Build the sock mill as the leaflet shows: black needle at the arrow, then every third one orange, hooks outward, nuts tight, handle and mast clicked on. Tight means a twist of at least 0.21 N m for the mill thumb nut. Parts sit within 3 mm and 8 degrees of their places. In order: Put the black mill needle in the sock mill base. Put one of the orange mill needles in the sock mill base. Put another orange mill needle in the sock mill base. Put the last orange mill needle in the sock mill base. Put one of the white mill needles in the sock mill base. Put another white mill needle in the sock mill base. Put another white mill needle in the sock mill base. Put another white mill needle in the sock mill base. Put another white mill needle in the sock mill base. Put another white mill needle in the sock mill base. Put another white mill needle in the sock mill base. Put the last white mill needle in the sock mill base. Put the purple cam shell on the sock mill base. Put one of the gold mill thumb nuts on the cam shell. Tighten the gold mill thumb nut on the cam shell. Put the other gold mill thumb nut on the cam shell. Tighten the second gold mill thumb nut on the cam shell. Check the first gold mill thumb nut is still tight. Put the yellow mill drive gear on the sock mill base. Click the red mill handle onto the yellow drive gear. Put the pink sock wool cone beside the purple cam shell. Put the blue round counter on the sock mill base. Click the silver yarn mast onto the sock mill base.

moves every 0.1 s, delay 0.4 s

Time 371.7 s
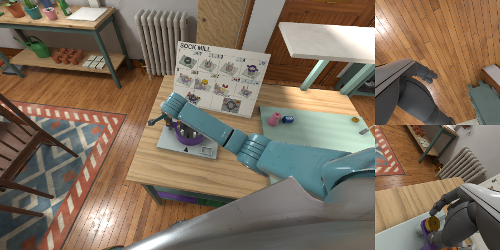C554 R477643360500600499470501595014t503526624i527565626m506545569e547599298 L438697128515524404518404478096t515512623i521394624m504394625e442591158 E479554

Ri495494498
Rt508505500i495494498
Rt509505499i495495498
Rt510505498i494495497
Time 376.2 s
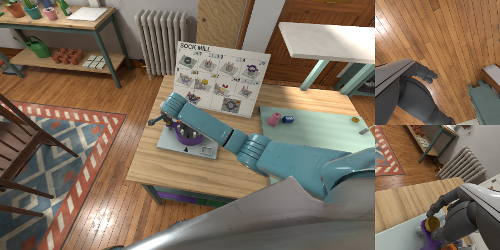C554 R477643360500600499470501595004t502532624i528558626m506545569e547599298 L438697128515524404518404478096t515512623i521394624m504394625e442591158 E479554

Rt511508498i494492497
hold
Rt504500500i497500500
Rt501497500i498502500
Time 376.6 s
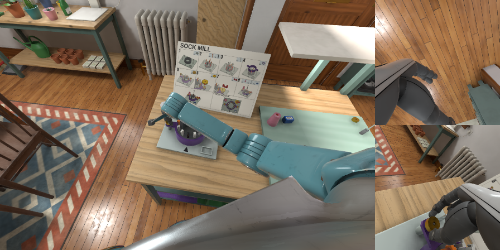C554 R477643360500600499470501595010t507529624i523562626m506545569e547599298 L438697128515524404518404478096t515512623i521394624m504394625e442591158 E479554

Rt500496500i499503500
Rt497497499i503502499
Rt491500499i509500499
Rt486505500i514496500
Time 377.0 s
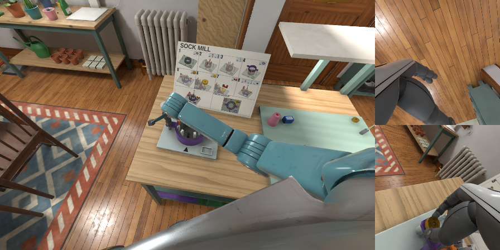C554 R477643360500600499470501595013t515527625i516565626m506545569e547599298 L438697128515524404518404478096t515512623i521394624m504394625e442591158 E479554

Rt486507500i514493500
Rt492508500i507492500
Rt500509500i500491499
Rt506510499i494490498
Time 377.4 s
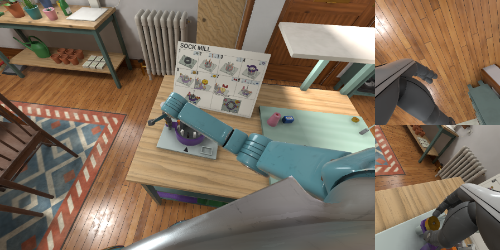C554 R477643360500600499470501595018t512523624i519567625m506545569e547599298 L438697128515524404518404478096t515512623i521394624m504394625e442591158 E479554

Rt508510499i494491498
Rt508506499i495494498
Rt509506500
Rt510506499i495495498
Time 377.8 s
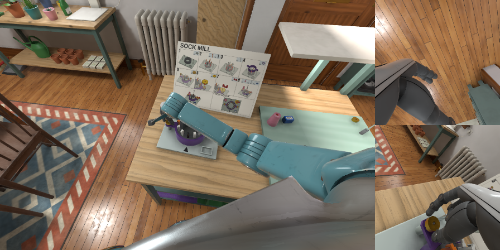C554 R477643360500600499470501595006t500531624i531559625m506545569e547599298 L438697128515524404518404478096t515512623i521394624m504394625e442591158 E479554

Rt510506499i494495498
Rt511507498i493495497
Rt511507498i493494497
Rt510508497i494492497
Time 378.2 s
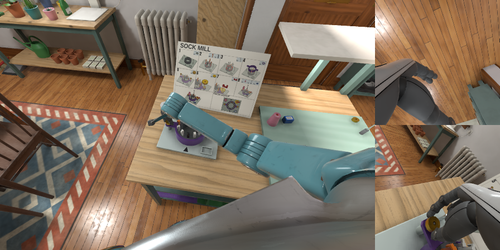C554 R477643360500600499470501595005t502531624i528558626m506545569e547599298 L438697128515524404518404478096t515512623i521394624m504394625e442591158 E479554

Rt509509497i496491497
hold
Rt502498500i498502500
Rt501496500i499505500
